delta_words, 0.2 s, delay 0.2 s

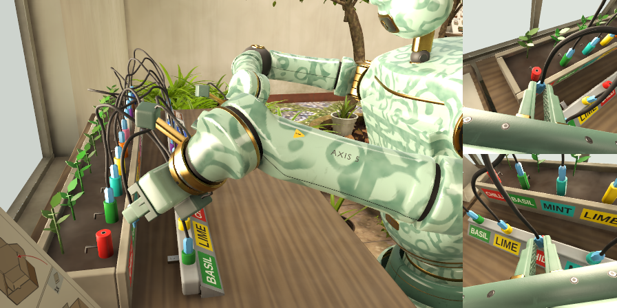R -78 333 753, -56 66 -50, -66 0 75, 13. L -127 282 490, -65 66 38, 51 1 86, 13. Base. Camera 437, 0 37 93, 100 -1 0

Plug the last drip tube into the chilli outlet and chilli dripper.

R left 15 down 11 near 9 tipnear 1 cw 1 tipleft 1 close 13 L left 52 down 16 away 24 tipaway 1 ccw 1 tipleft 1 close 13 B500500500
